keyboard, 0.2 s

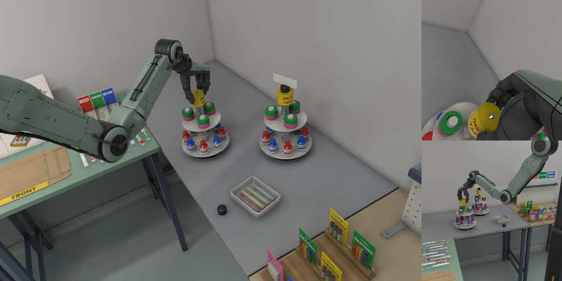R -143 636 1088, 0 100 0, 50 0 86, 48, tips 20 21 149, 31 88 150, 8 87 150, -13 51 67. Base. Camera 893, -9 62 78, 99 14 0

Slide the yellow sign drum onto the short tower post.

> x15 thumb -1 -4 1 middle 0 2 1
